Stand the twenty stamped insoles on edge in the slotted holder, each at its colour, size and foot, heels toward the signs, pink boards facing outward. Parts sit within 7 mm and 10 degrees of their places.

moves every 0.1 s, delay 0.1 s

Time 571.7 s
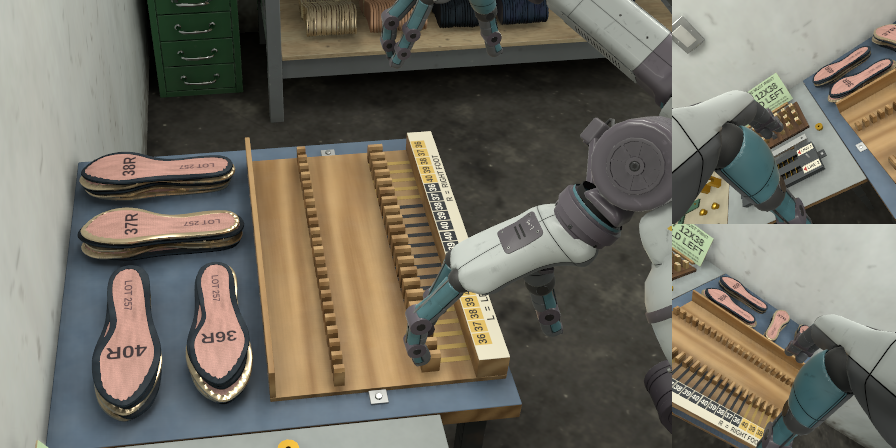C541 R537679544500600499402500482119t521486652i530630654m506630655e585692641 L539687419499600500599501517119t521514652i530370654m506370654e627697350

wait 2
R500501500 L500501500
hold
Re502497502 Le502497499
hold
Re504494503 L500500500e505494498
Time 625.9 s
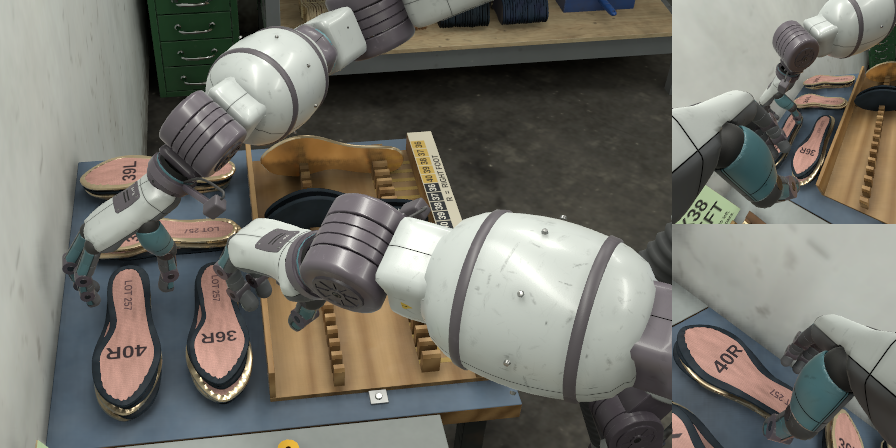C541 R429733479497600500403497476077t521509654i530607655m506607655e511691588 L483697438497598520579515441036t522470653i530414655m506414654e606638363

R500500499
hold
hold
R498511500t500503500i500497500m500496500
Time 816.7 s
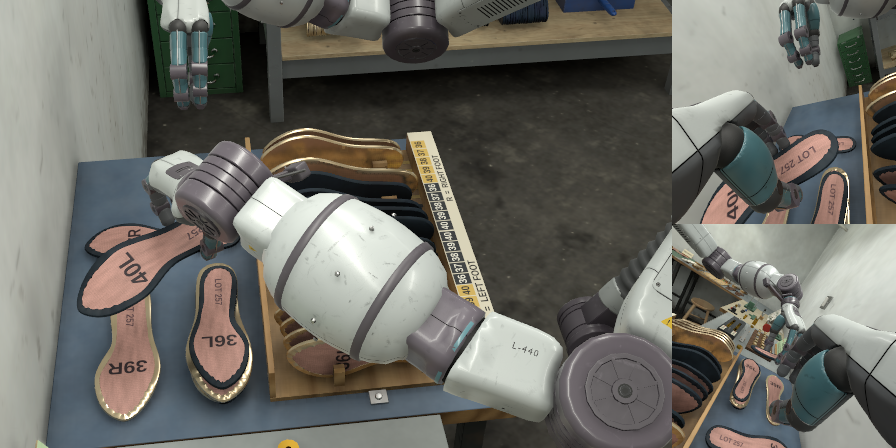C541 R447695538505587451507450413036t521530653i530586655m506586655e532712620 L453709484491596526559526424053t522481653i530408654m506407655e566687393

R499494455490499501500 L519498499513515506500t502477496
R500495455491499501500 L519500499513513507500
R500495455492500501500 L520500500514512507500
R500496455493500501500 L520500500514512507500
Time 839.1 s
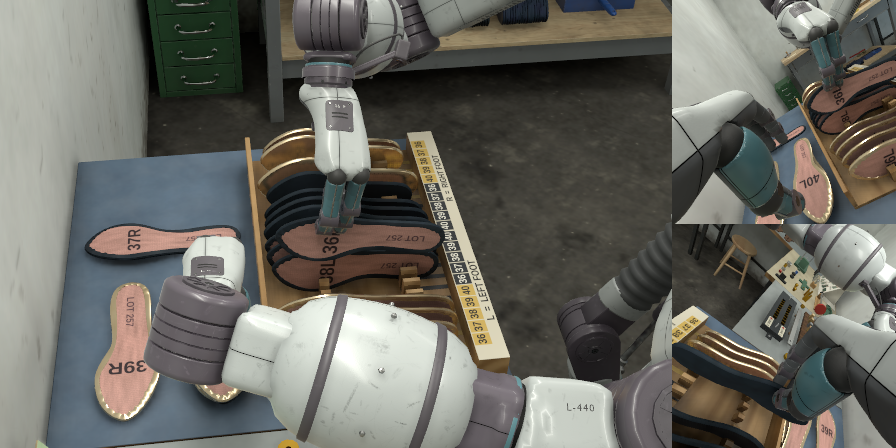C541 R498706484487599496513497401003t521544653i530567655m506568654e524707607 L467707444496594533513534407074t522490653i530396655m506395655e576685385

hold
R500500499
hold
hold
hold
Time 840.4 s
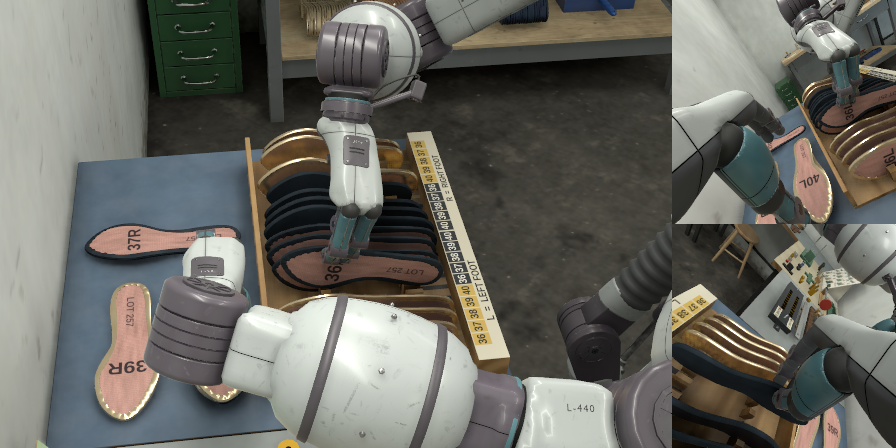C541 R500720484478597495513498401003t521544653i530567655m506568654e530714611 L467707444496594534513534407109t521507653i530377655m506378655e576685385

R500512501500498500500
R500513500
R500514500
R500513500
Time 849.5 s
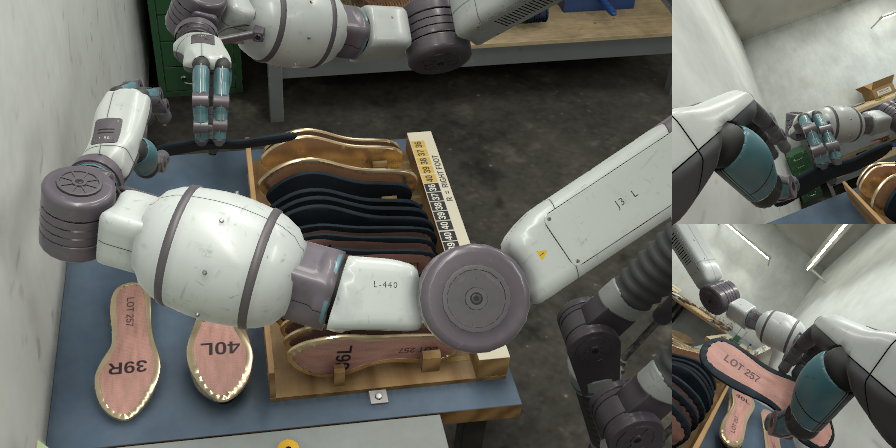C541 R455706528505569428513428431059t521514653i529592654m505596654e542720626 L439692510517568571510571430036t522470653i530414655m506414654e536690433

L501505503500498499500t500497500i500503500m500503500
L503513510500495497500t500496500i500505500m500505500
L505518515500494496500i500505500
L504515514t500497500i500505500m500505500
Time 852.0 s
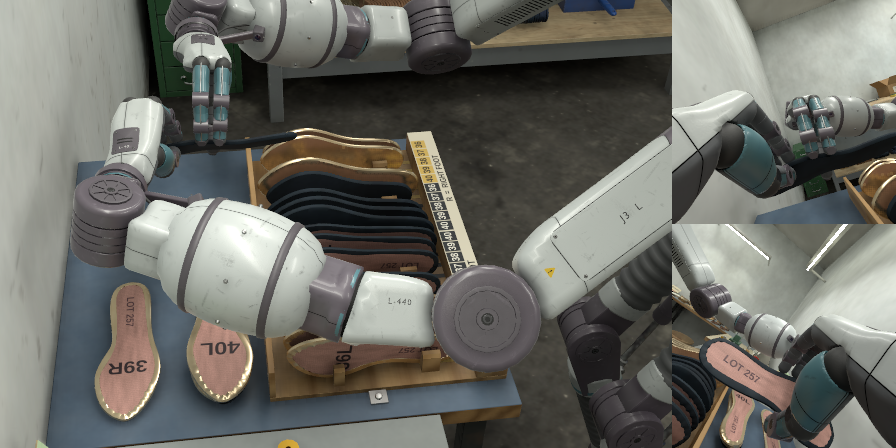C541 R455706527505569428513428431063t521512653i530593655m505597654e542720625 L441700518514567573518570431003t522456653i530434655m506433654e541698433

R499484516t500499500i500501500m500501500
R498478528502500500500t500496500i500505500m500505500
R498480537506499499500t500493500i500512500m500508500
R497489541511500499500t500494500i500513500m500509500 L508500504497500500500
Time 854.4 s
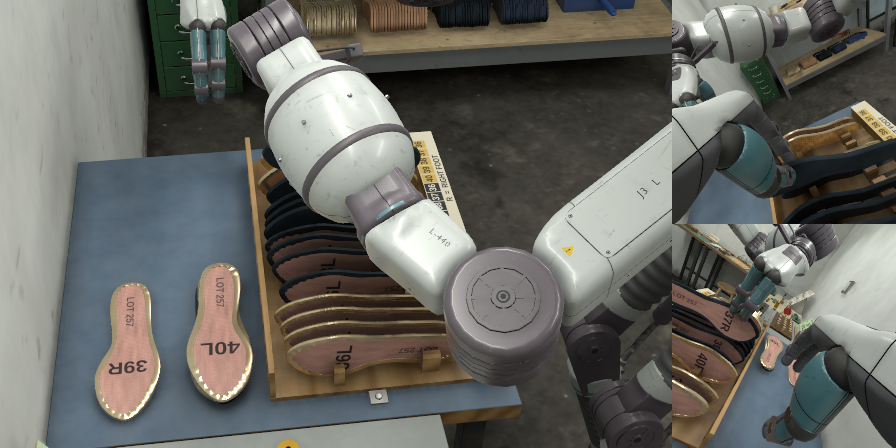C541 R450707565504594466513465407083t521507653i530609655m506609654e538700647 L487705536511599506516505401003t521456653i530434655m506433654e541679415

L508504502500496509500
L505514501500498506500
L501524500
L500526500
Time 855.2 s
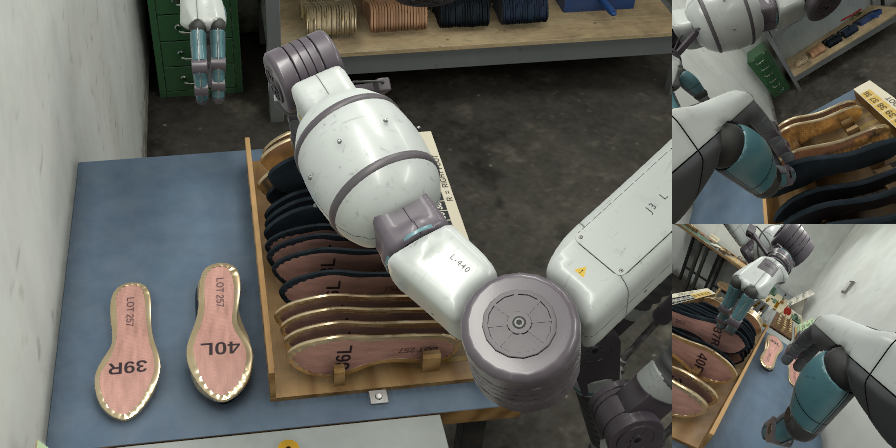C541 R450707564504594466513465407085t521506653i530611655m506611654e538700647 L489717536501600506519505402003t522456653i530434655m506433654e547685411

L500514500
L500514500
L501512500
L501508500
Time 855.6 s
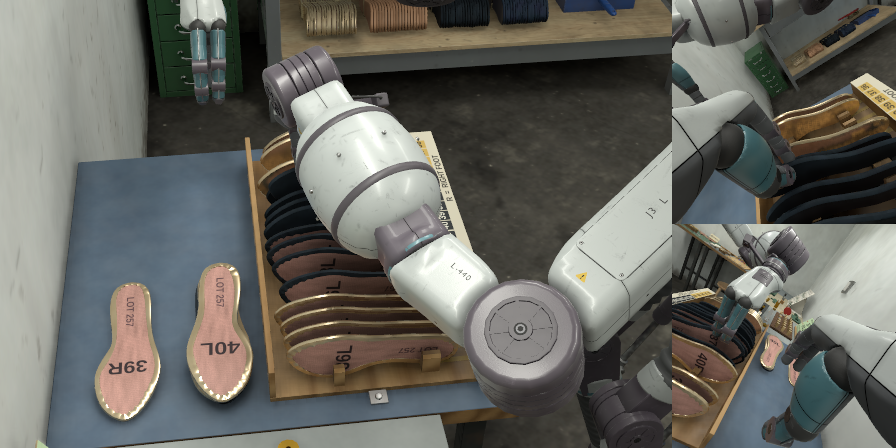C541 R450707564504594466513465407085t521506653i530611655m506611654e538700647 L489722536501600506518505402003t522456653i530434655m506433654e548688412

Le500498499
hold
hold
Lt502489497i499509497m500504499
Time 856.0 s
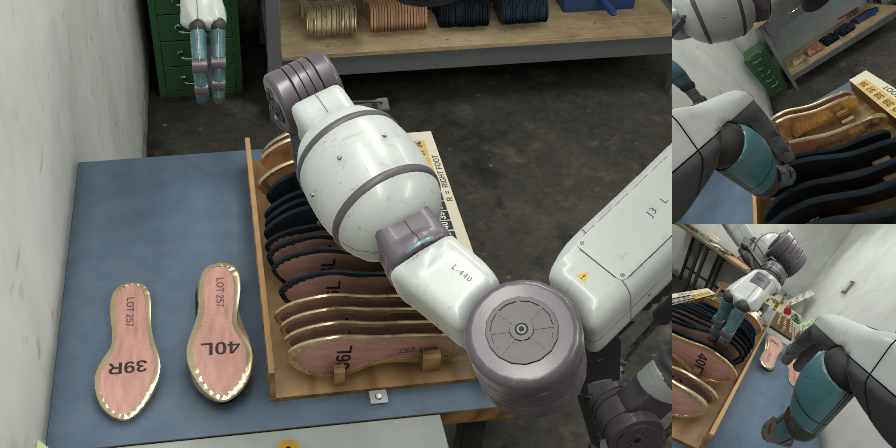C541 R450707564504594466513465407085t521506653i530611655m506611654e538700647 L489724536501600505518505402003t522456653i530434655m506433654e548688412

R500500500500500499500 Lt501496499i500503499m500501499
Lt500501500i501500500m500499500
Li500499500
Lm500499500
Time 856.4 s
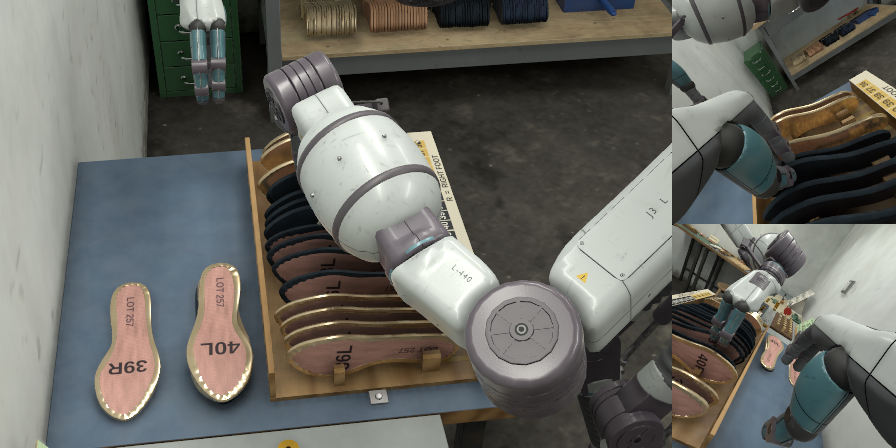C541 R450707564505594466512465407085t521506653i530611655m506611654e538700647 L489724536501600505518505402005t521458653i530433655m506432655e548688412

R499500497501501500500 Lt500501500i500499500m500499500
R496503483502507499500 Lt500503500i500497500m500497500
R493506468502514498500 L500497500t500507500i500491499m500492500
R492508459502519497500 L500484499t500510500i500486500m500489500
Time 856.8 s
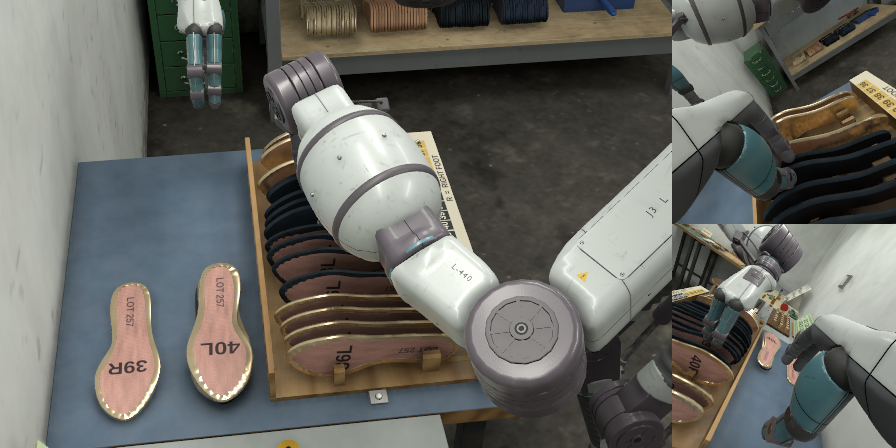C541 R449708560504594467506467406085t521506653i530611655m506611654e537700646 L490724537501600505518505402010t521460653i530430655m506429655e548688412

R492506458503520497500 L499469496t500511500i500486500m500488500
R492506459503519497500 L498465482501497500500t500508500i500490500m500490500
R491507459502519497500 L497471466501493499500t500504500
R491507458502519497500 L496482451502490499500t500501500e525487462
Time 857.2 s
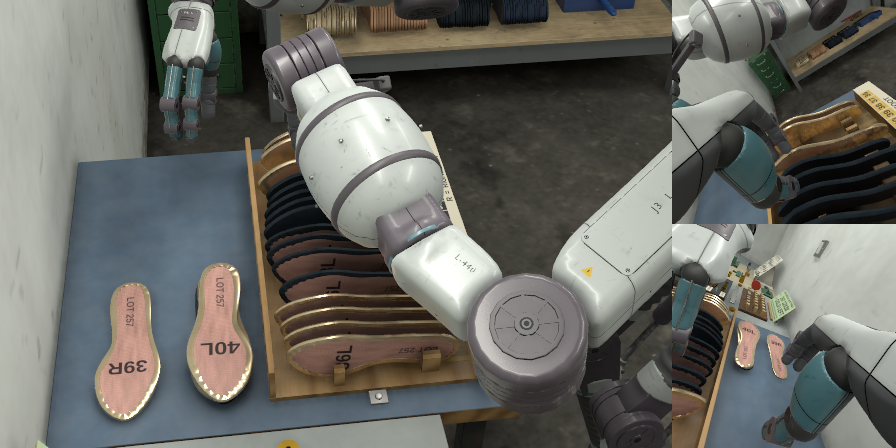C541 R446711544501596471479472406085t521506653i530611655m506611654e537703642 L489712532501600506521506402036t521471653i530415655m506415655e548684409

R492507456502519497500 L495488444502489499500t500499500
R491507457503520497500 L495493441502488499500t500498500
R491507458503520497500 L495493443503488499500
R491506459503519498500 L495493443502488498500
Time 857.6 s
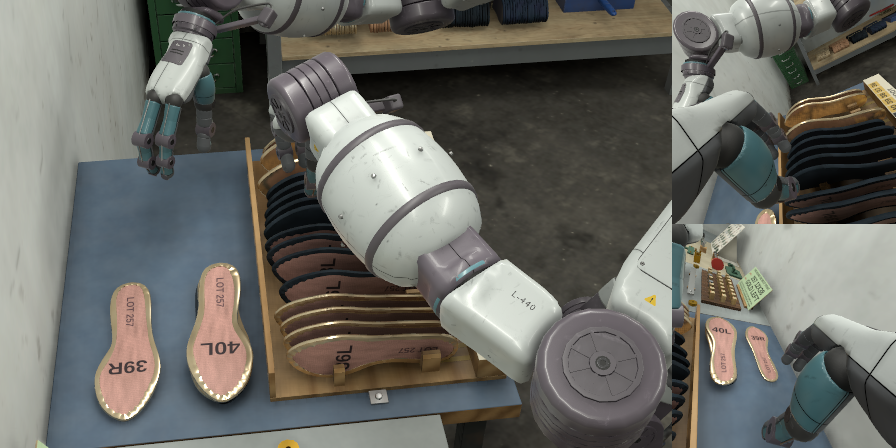C541 R443714526499597475452478415085t521506653i530611655m506611654e534706634 L488707509500600509536509407037t521471653i530414655m506414655e560679394

R491507459502519498500 L495492443502489498500e537486468
R490507458502519497500 L495493443502489499500e537484470
R490508458503519497500 L495493443502488499500e538485472
R490508457503519497500 L495493443502488499500e537486475
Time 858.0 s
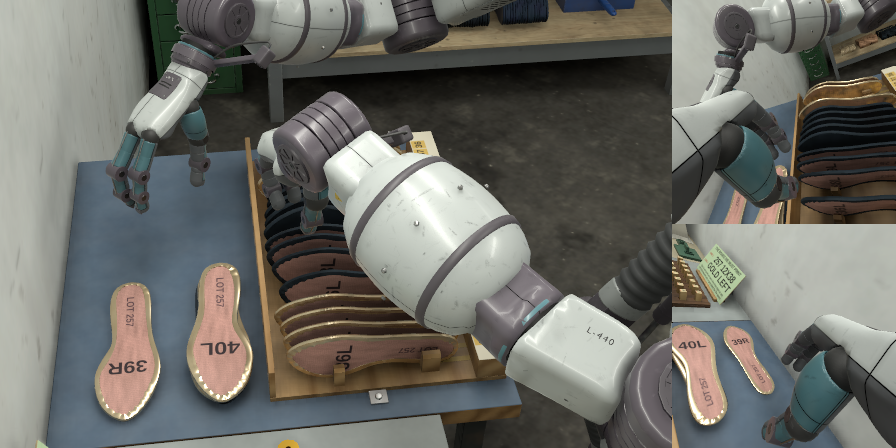C541 R439717509498598479431484430085t521506653i530611655m506611654e530708621 L486704486500599513551511415036t521470653i530414655m506414655e577674381

R490507457503519497500 L495492443502488499500e536485477
R490507458504520497500 L495493443502489499500e535485479
R491508458504520497500 L495493443502489499500e533485482
R490506458503519498500 L495492443502488499500e532485484
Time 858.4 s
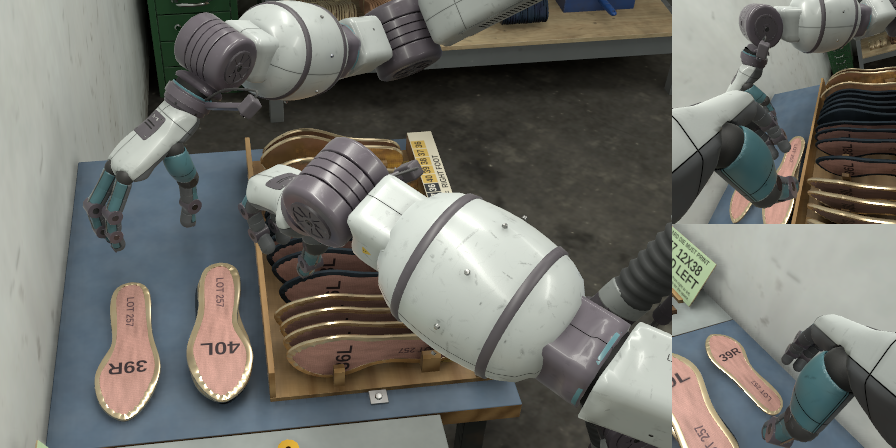C541 R436720492498599485413491451085t521506653i530611655m506611654e525709603 L485701462499599517565513425036t521470653i530414655m506414655e592668371

R490508458503519497500 L495492443502488499500e531485486
R490509459504519497500 L495493443502488499500e529485488
R490511459504519497500 L495493447502489499500e525485490
R492521466503516498500 L497497466501493499500
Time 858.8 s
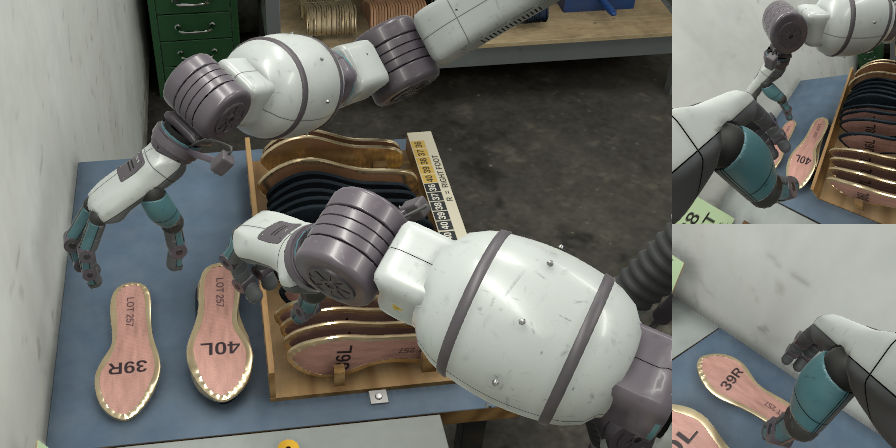C541 R432723476500599489403497475085t521506653i530611655m506611654e521707581 L483698439497598520577515438036t521470653i530414655m506414655e605662366

R494531475502512499500 L499499487
R496539488e506506484
R498538497501503500500e506508496
R500525502e505507501
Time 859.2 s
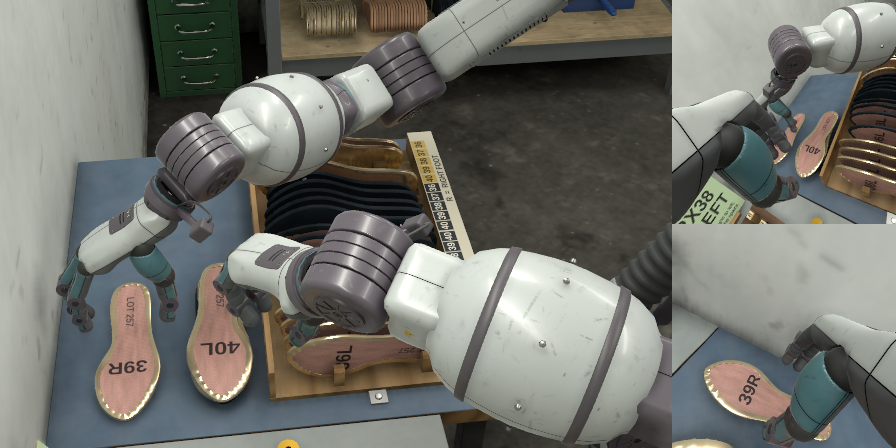C541 R430736466501600492401500489085t521506653i530611655m506611654e522706566 L483697433497598521579515441036t521470653i530414655m506414655e609659364

R501510501
hold
hold
R500501500
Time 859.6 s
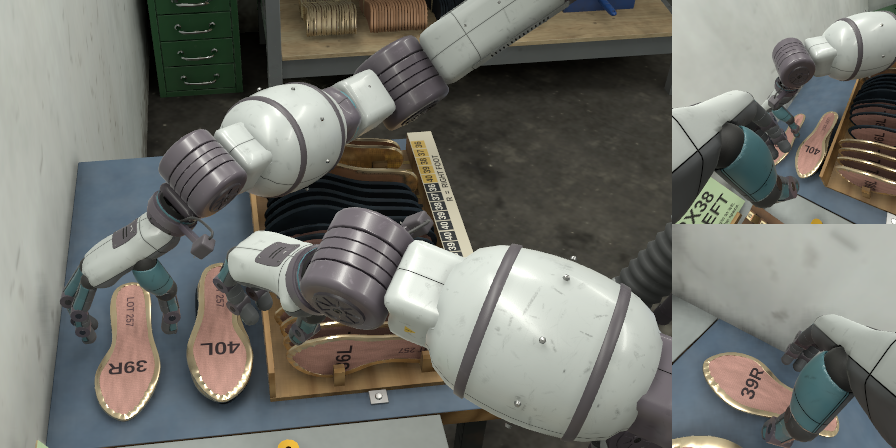C541 R430740467501600492401500490085t521506653i530611655m506611654e524708566 L483697433497598520579514441036t521470653i530414655m506414655e609659364

hold
L499500501
hold
hold
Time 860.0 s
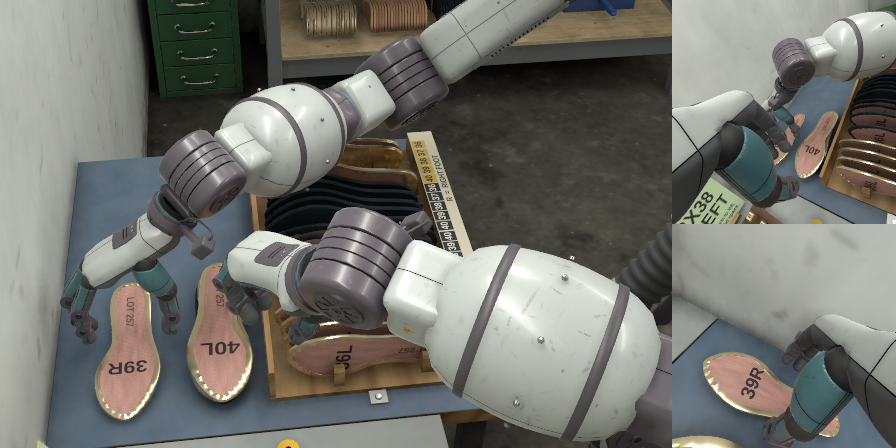C541 R430740467501600492401500490085t521506653i530611655m506611654e524708566 L483697433497598520579514441036t521470653i530414655m506414655e609660364

hold
Re496496505
Re489487512
Re484479517
Re483475518
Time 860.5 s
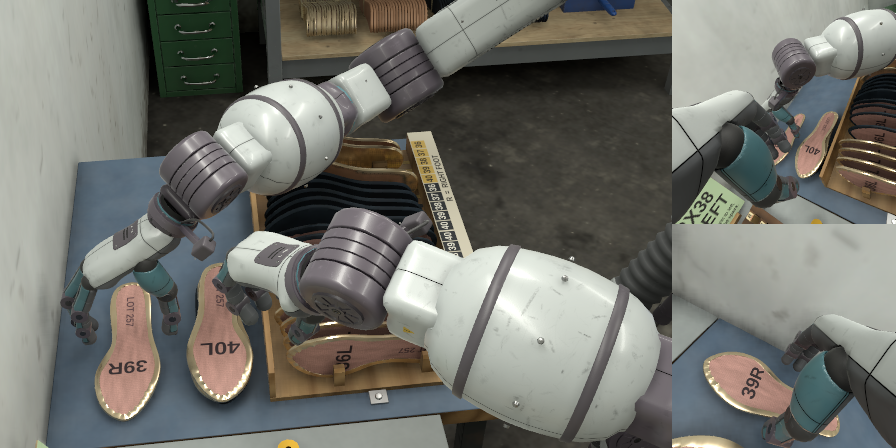C541 R430740467500600493401499490085t521506653i530611655m506611654e522706569 L483697433497598520579514441036t521470653i530414655m506414655e608660364

Re483474517
Re483474515
R500500500e484472513
Re486472511
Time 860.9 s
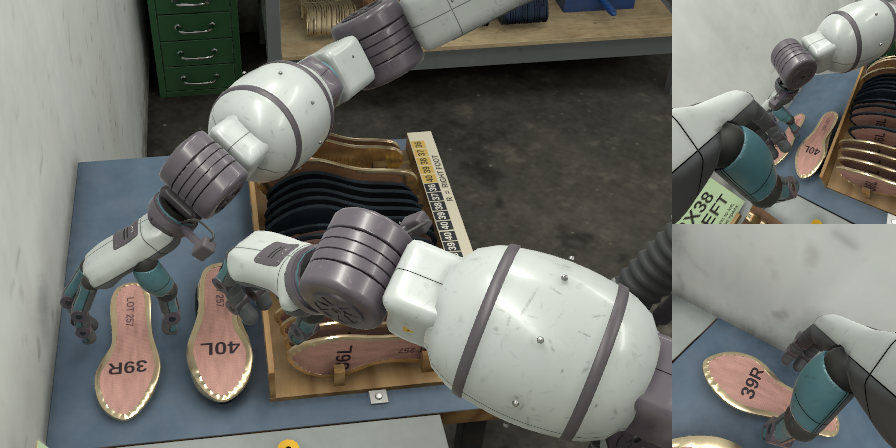C541 R430740467500600493401499490085t521506653i530611655m506611654e514695575 L483697433497598520579514441036t521470653i530414655m506414655e608660364

hold
hold
hold
hold
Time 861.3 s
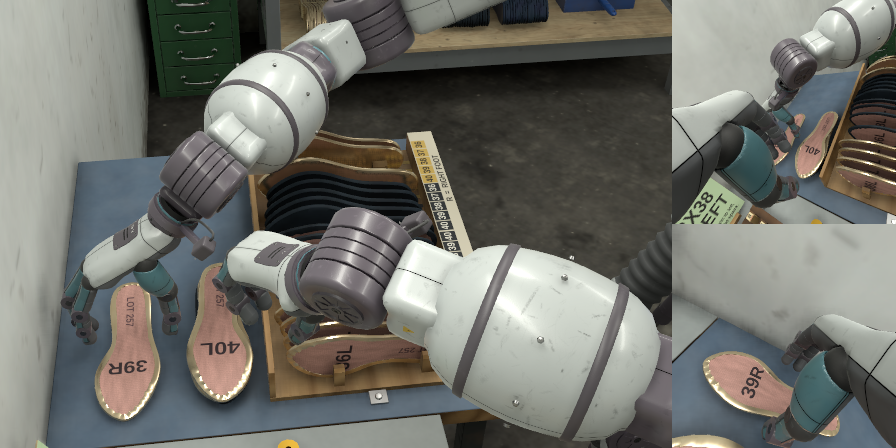C541 R430740467500600492401500490085t521506653i530611655m506611654e511688577 L483697433497598520579514441036t521470653i530414655m506414655e608660364

hold
R500510499499499500500t500502500i500499500m500499500e500501500
R499519498t500506500i500496500m500495500
R499520499
R500514498t500505500i500495500m500495500
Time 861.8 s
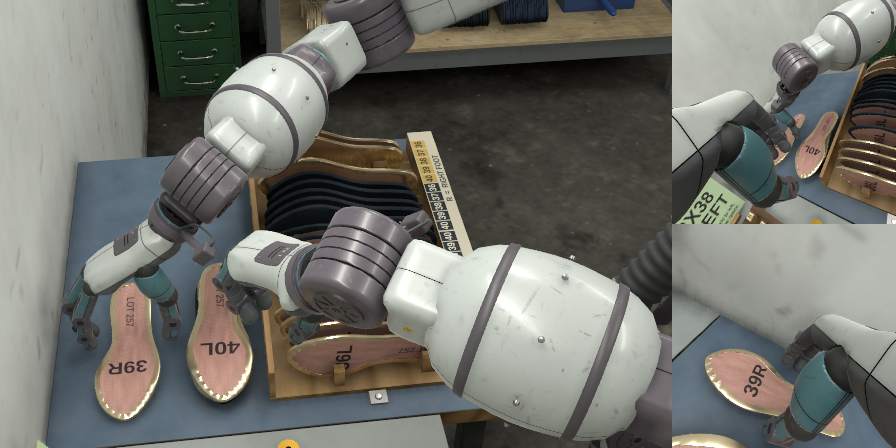C541 R430744466500600492401500489081t521508653i530609655m506609654e511689577 L483697433497598520579514441036t521470653i530414655m506414655e609660364

R500507499t500505500i500495500m500495500
Rt500505500i500495500m500495500
Rt500504500i500495500m500495500
Rt500499500i501500500m500495500
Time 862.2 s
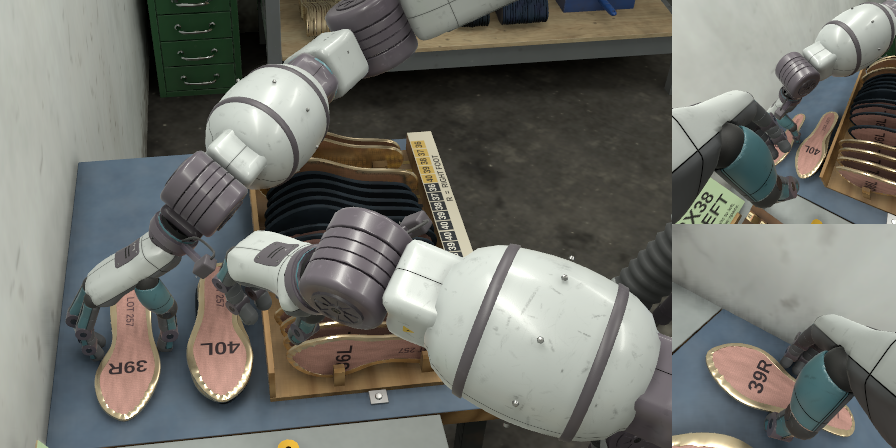C541 R430747466500600492401499489069t521514653i530603655m506603654e512691576 L483697433497598520579514441036t521470653i530414655m506414655e608660364

Ri500501500m500495500
Rt500503500i500498500m499500500
Rt501513500i500492500m500499500
Rt501521498i500487499m500496499
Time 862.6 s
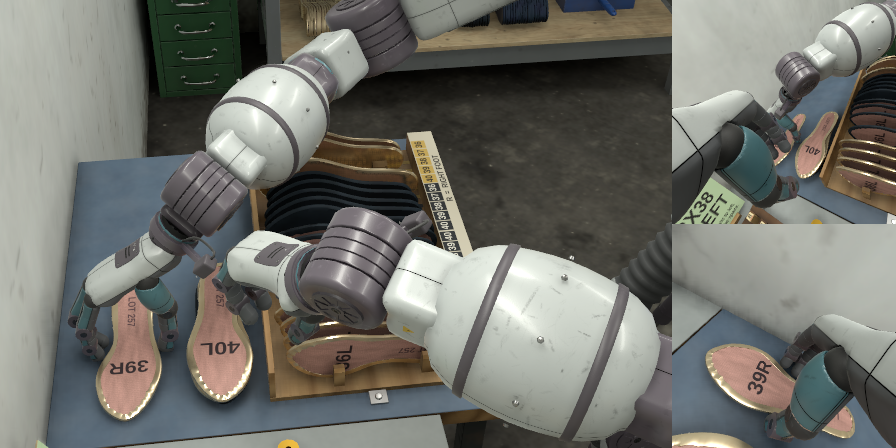C541 R430747466500600492401499489067t521514653i530602655m506600654e512691576 L483697433497598520579514441036t521470653i530414655m506414655e609660364

Rt501522498i500486499m500494499
Rt501522497i499485498m500492499
Ri499484498
hold
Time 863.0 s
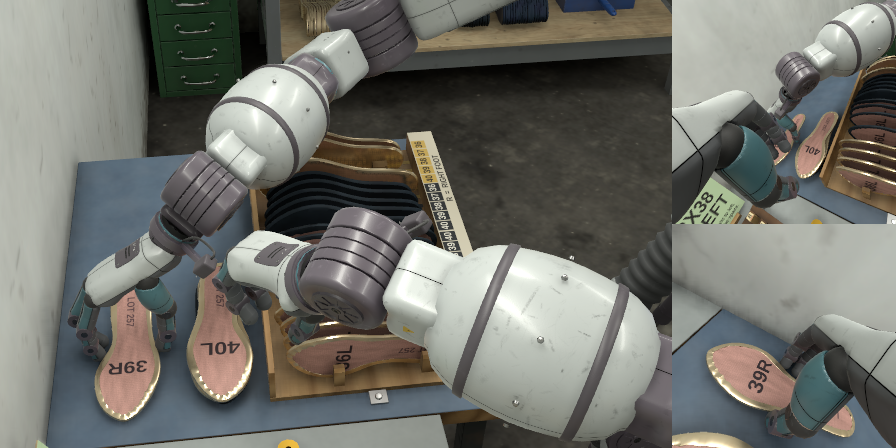C541 R430747466500600492401499489064t521516653i530601655m506599654e512691576 L483697433497598520579514441036t521470653i530414655m506414655e608660364

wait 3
R500498500
R500488500
R500475500
R500461500e492483505
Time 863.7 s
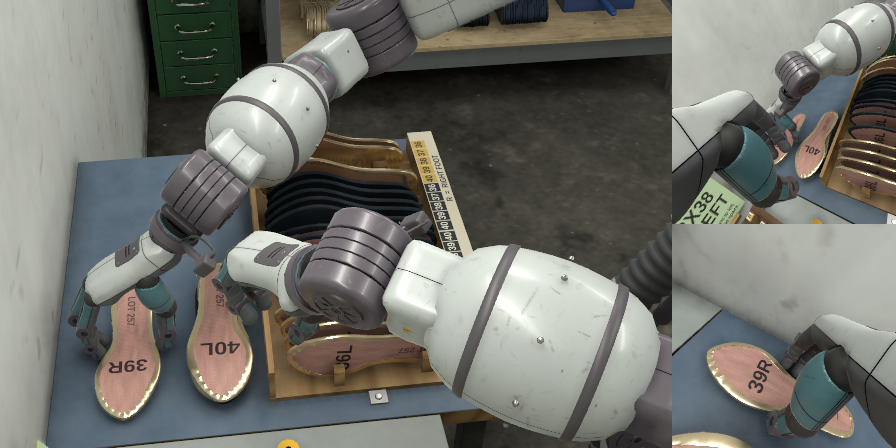C541 R430746466500600492401499489064t521516653i529601655m506599654e512690577 L483697433497598520579514441036t521470653i530414655m506414655e608660364

R500453501e490479506
R502450505498501499500e491480510
R504454508496503498500e495486514
R503471507496502498500
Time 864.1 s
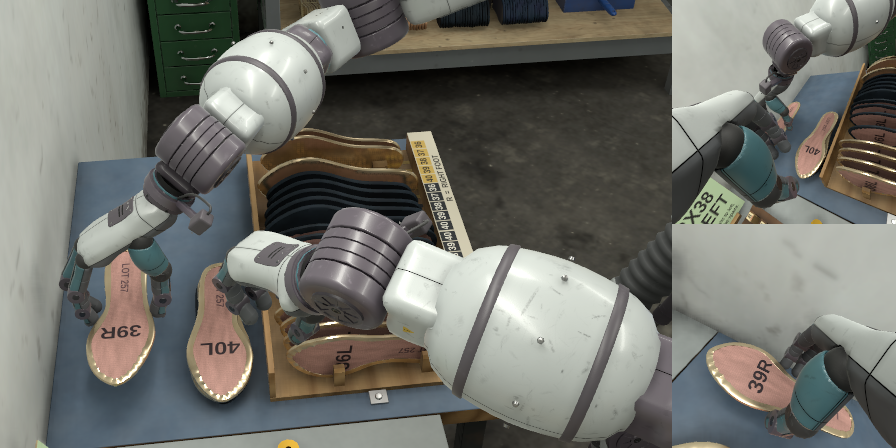C541 R430728466500600490401499490064t521516653i529601655m506599654e508683579 L483697433497598520579514441036t521470653i530414655m506414655e608660364

R502490503
R500501501
hold
hold
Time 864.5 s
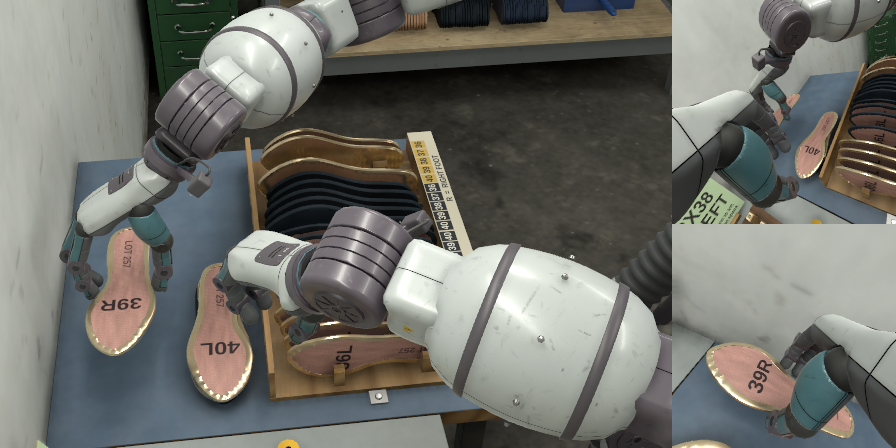C541 R431720468502599487400501491064t521516653i529601655m506599654e507681582 L483697433497598520579514441036t521470653i530414655m506414655e609660364

hold
hold
R500500500 L501500500
hold
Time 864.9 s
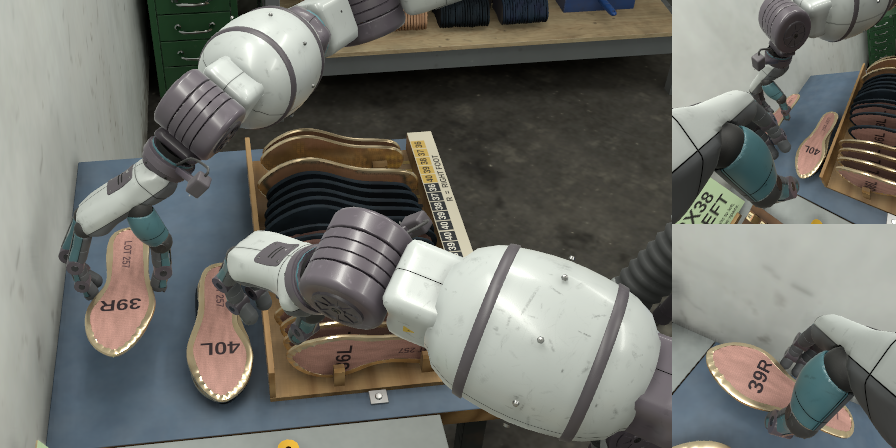C541 R431720468502599487400501491064t521516653i529601655m506599654e507681582 L483697433497598520579514441036t521470653i530414655m506414655e608660364

hold
hold
R506493510494505497500 L500499500
R512488520488509494500 L499499501
R515487527485510493500
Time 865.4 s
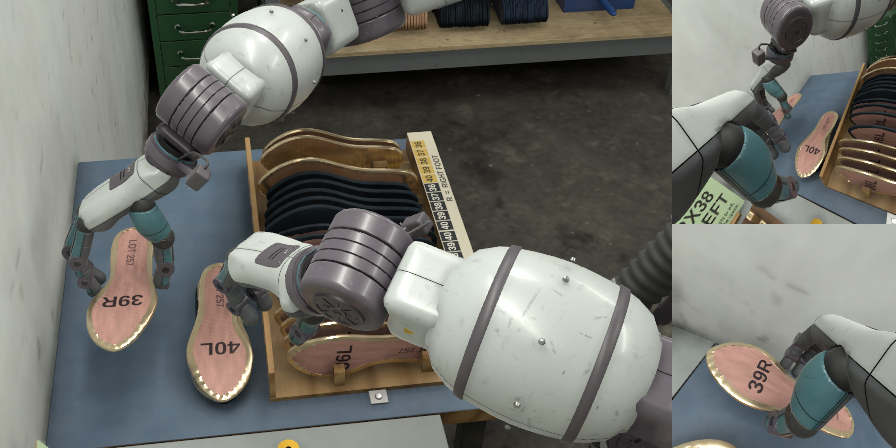C541 R433719470504598482400503496064t521516653i529601655m506599654e508682584 L483697433497598520579514441036t521470653i530414655m506414655e609659364

R516489527485510493500
R516491527485510493500e513517536
R516492526485510493500e514516536
R515492525485510492500
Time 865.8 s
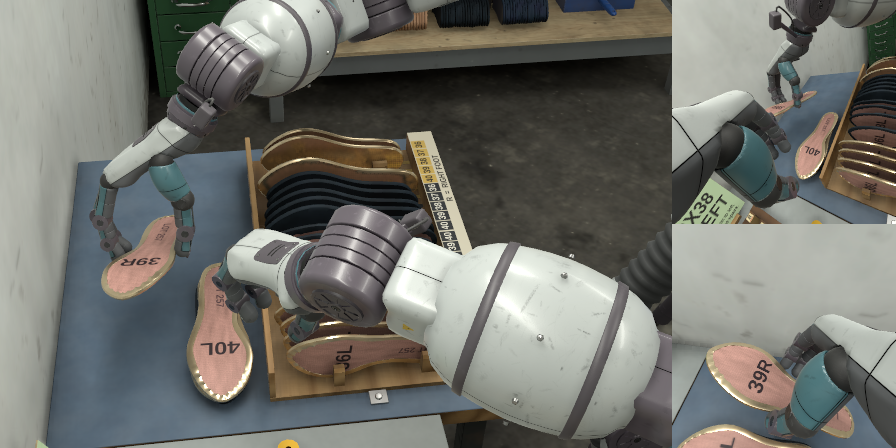C541 R439714481509591460401513508064t521516653i529601655m506599654e512689599 L483697433497598520579514441036t521470653i530414655m506414655e608660365

R515493525486510492500t500522497i500485499
R516493525486510491500
R516494525487510490500
R515494525488510489500
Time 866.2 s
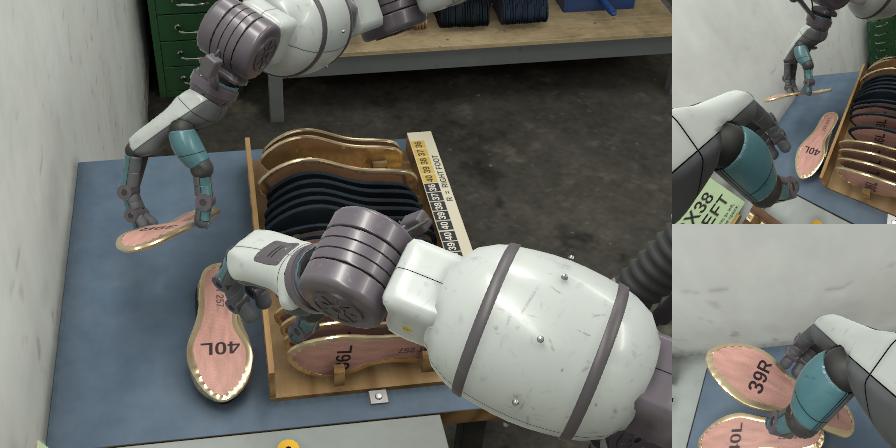C541 R445711490512580441406528519064t520516653i530601655m506599655e518697612 L483697433497598520579514441036t521470653i530414655m506414655e608660364

R515494523489510488500 L499499503500501500500
R515495522490510487500 L494496520501505500500
R514496523491510486500e513508519 L488493540502509500500
R513497523491510486500e512506518 L484492553503512499500
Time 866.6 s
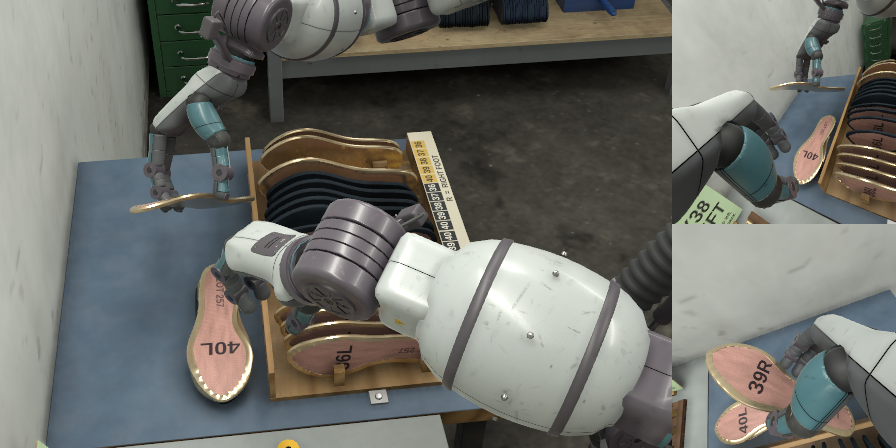C541 R452708500515568428416547526064t520516653i530601655m506599655e525703621 L482696438498598521576515437036t521470653i530414655m506414655e606661365

R512497522491509485500 L483491554502512499500
R513498521492509485500 L483490553502512500500
R513496520493509485500 L484490553502512500500e454511525
R514497519494508484500 L485491552503513499500e454508527
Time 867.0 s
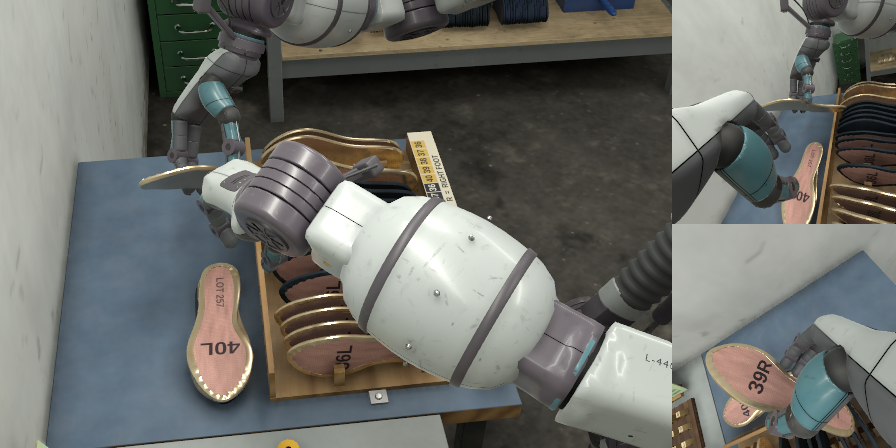C541 R457706509517555418432567531064t520516653i530601655m506599655e530706628 L474692460503597524565517426036t521470653i530414655m506414655e587668373

R513497518494508484500 L485490553503513500500
R512499519495508483500 L484491553503512500500
R512499519495508483500 L484491553502512500500
R512498519495508483500 L484490552502512500500e457502537
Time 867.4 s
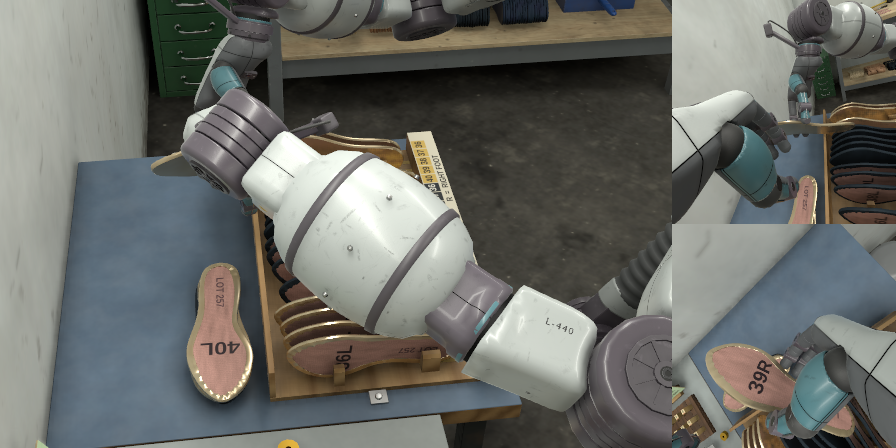C541 R462705516518544412454583532064t520516653i530601655m506599655e535708632 L468688482508596527550520416036t521470653i530414655m506414655e568672385

R512498518495508484500 L484491552502512499500e458500539
R512498518495508484500 L484490553503512500500e460499541
R513499518494508483500t502522497 L485491553503512500500
R513498519494508483500 L484490553503512500500
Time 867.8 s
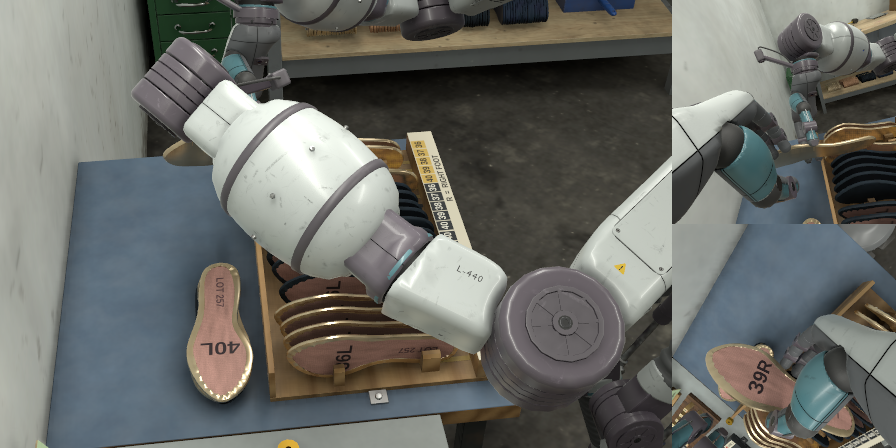C541 R467704524516534407479593530064t520516653i530601655m506599655e539710636 L461684504513595528535522409036t521470653i530414655m506414655e550672401

R512498517495507485500 L485491549502511500500
R508499511497504490500 L491494532501507500500
hold
L500500499
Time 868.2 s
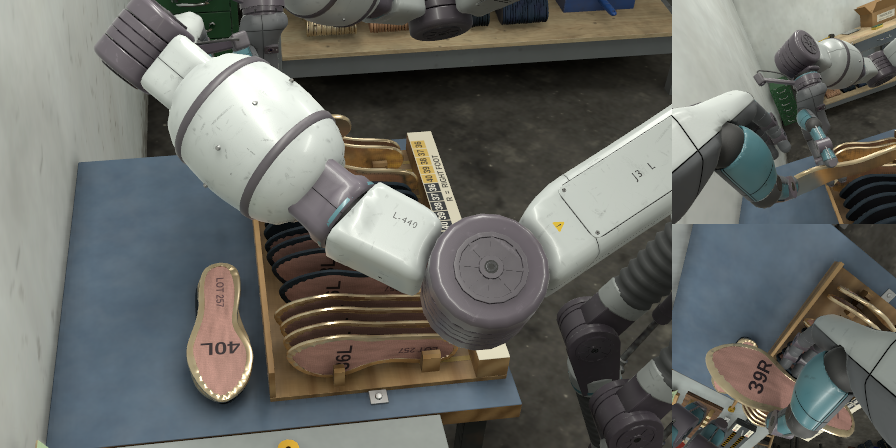C541 R471703530513526404499597526064t520516653i530601655m506599655e543713640 L455681521518594528522524406036t521470653i530414655m506413655e536671418

hold
hold
R499500501
R499500502
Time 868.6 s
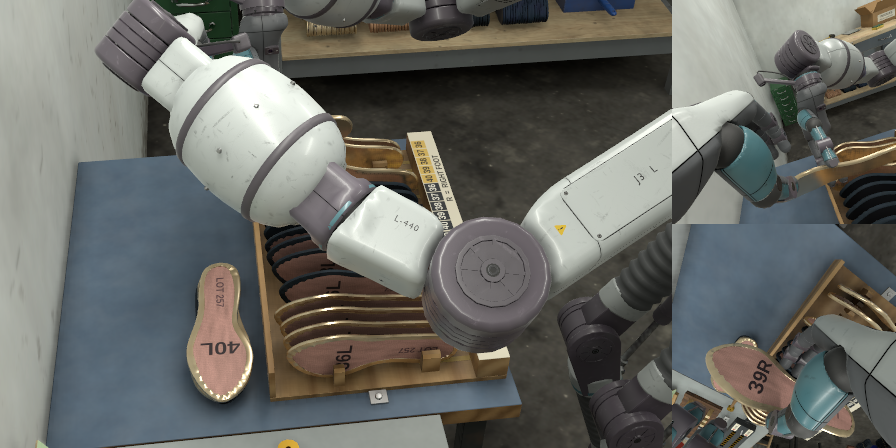C541 R471703529514526404499597526064t520516653i530601655m506599655e543713640 L456681520517594529523524406036t521470653i530414655m506413655e536671418

R499500501 L500501501
hold
hold
hold
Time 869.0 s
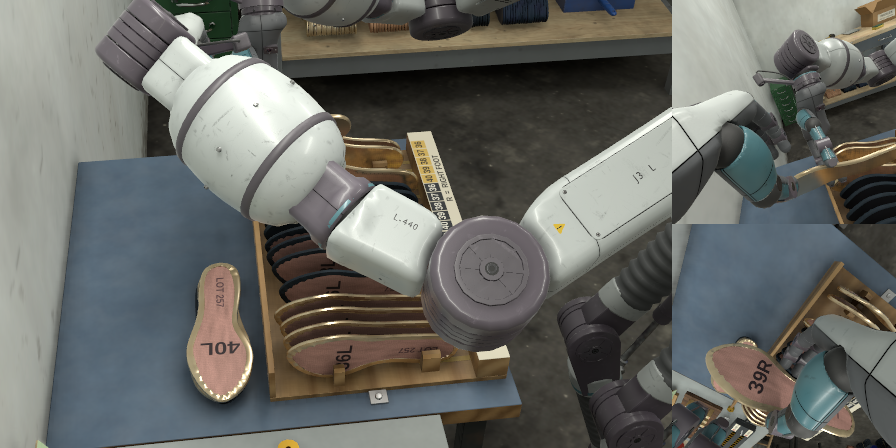C541 R471703530514526404499597526064t520516653i530601655m506599655e543712640 L455681520517594529523524406036t521470653i530414655m506413655e536672418

hold
L503510502501500501500t500497500i500504500m500504500
L506520504t500496500i500505500m500505500e506511496
L506523504501500501500t500496500i500505500m500505500e506511497
Rt503522497 L503516503t500497500i500505500m500505500e504508499
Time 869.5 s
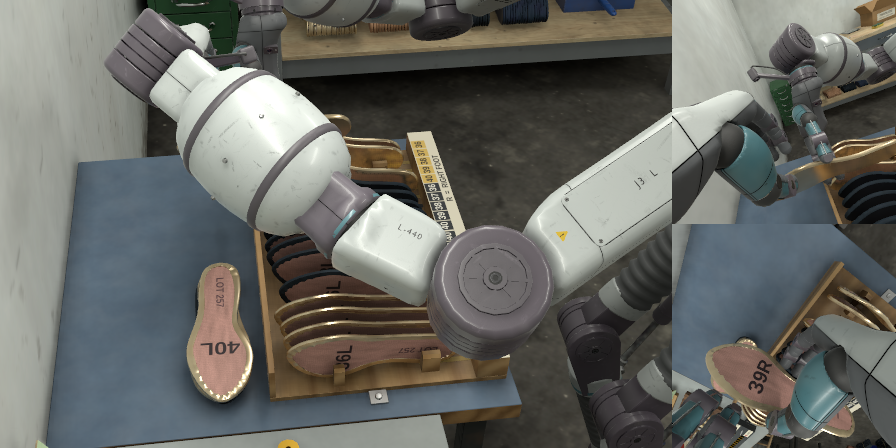C541 R471703530514526404499597526064t520516653i530601655m506599655e543712640 L457687522517594529522525406029t521467653i530418655m506417655e537674418

L503513503t500497500i500505500m500505500e503507500
L503513504t500497500i500506500m500505500e502507501
L501507502t500497500i500506500m500505500e500503500
Lt500496500i500506500m500505500
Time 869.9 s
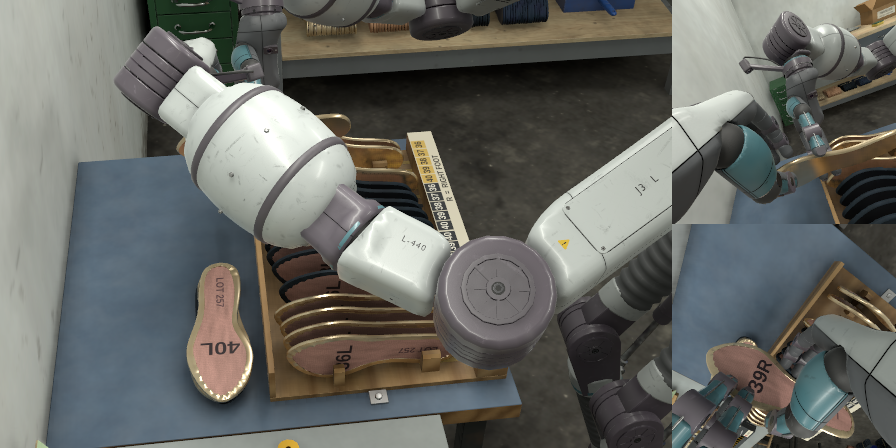C541 R470703530514526404499597526064t522516653i530601655m506599655e543712640 L458692523516594530522526406020t522464653i530424655m506424655e539677417

Lt500496500i500506500m500505500
L500499500t500496500i500506500m500506500
Lt500496501i500506500m500506500
Lt500496500i500502499m500506499
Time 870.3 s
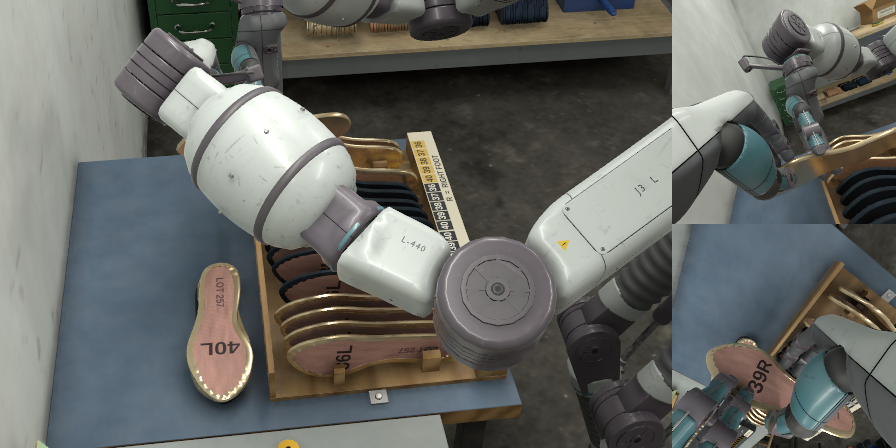C541 R471703530514526404498597526064t522516653i530601655m506599655e543712640 L458692523516594530522526406008t522459653i530431655m506430655e539677417

Lt500495500
Lt500495498i500505498m500501499
L500500499t501490496i499509497m500503498
L500500498t501484494i499513496m500505497
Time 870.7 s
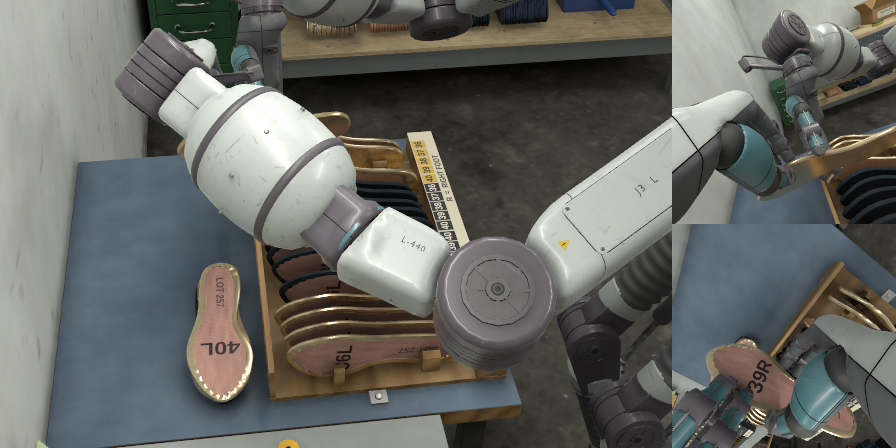C541 R471703530514526404499597526064t522516653i530601655m506599655e543713640 L458692523516594530522526406004t522457653i530432655m506432655e539677417

hold
Lt501484495m500505498
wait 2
Rt500511499i500492499m500496499
R500500501500501500500t499500500i500499500m500499500
Rt500499500i500501500m500501500
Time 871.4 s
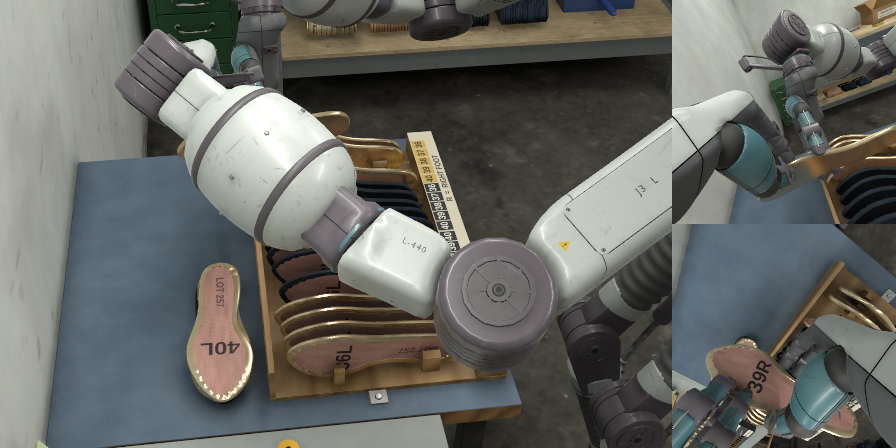C541 R470703530514526404498597526065t522516653i530602655m506599654e543713640 L458692523516594530523526406003t522457653i530433655m505434654e539677417

R500499503
R498495517t501500500i500501500m500501500
R498491533t500499500i500501500m500501500
R506491545500500501500t500495500i500505500m500506500
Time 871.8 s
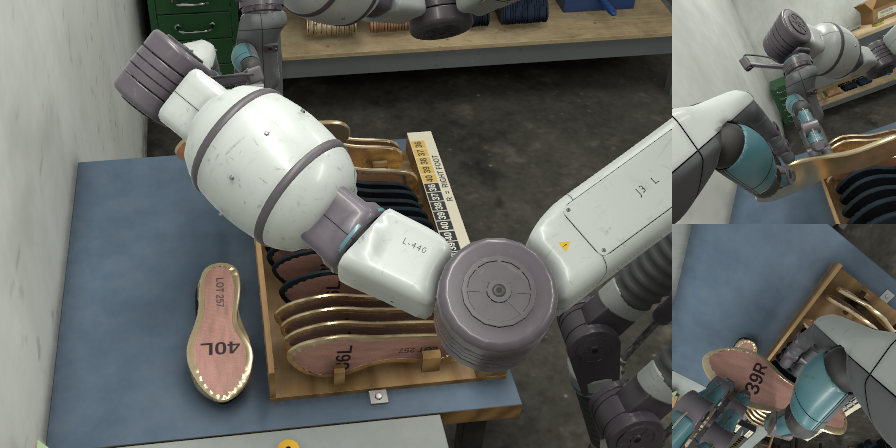C541 R470702532513526404499597526067t522514653i530603655m506600654e544712641 L458692522516594530523526406003t521456653i530434655m505433654e539677417

R517494548t500494500i500506500m500507500 L503500504499501500500
R528498546499499502500i500504500 L514505515497502501500
R536501542499499502500t500498500i500500499 L526509529494502502500
R540504540500499503500i500499500 L533512536492502502500
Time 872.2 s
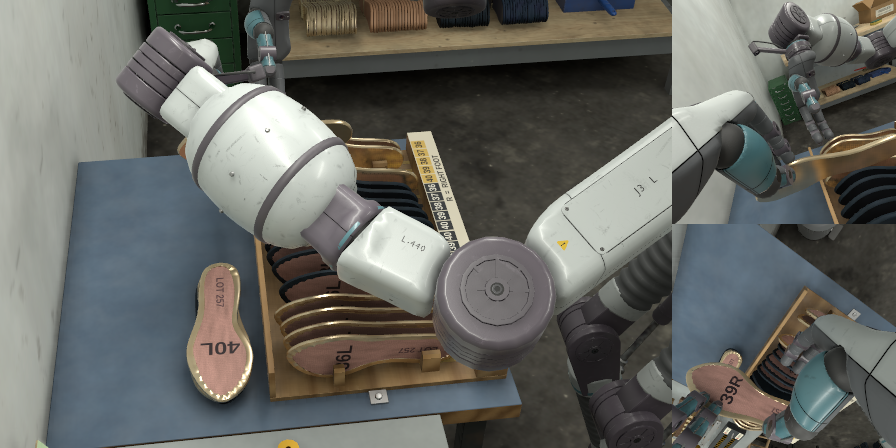C541 R475699551512526404497597526078t522509653i530608655m506607654e554709656 L459693524516595528521525405003t521457653i530434655m505433654e539678417

R541503540500499503500 L533511537491502502500
R541504539499498502500 L533512537492503502500e492495511
R540504539499498502500 L532513537492503501500
R537504537500498502500e552487529 L531513534493502501500
